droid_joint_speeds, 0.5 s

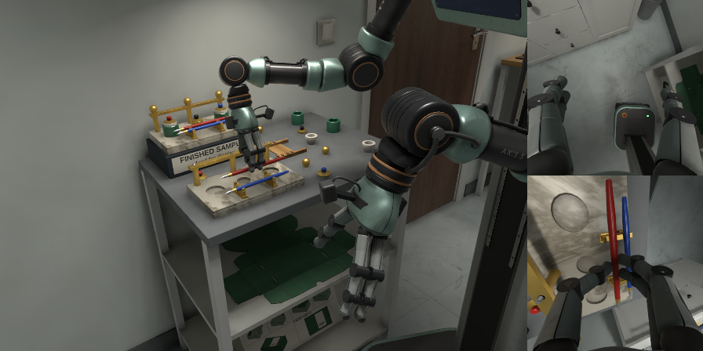R joints 17 12 82 28 -104 -107, 484 -254 82, -10 28 -95, -30 90 30, 6, tips 0 -11 145, 12 11 146, -12 11 146. L joints -13 1 125 1 -87 91, 432 241 141, 42 0 -91, 0 -100 0, 126, tips 0 75 145, 12 -74 147, -12 -74 147. Torso joints 882. Base. Camera 584 670 534, -12 -88 -46, -98 16 -6

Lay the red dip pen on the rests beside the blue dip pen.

[0.07, -0.06, -0.15, -0.05, 0.03, -0.14, 1.00, 0.000, 0.000, 0.000, 0.000, 0.000, 0.000, 0.000, 0.000, 0.000, 0.00, 0.00, 0.00, 0.00, 0.00, 0.00, 0.00, 0.000, 0.000, 0.000, 0.000, 0.000, 0.000, 0.000, 0.000, 0.000, 0.000, 0.000, 0.000, 0.000]
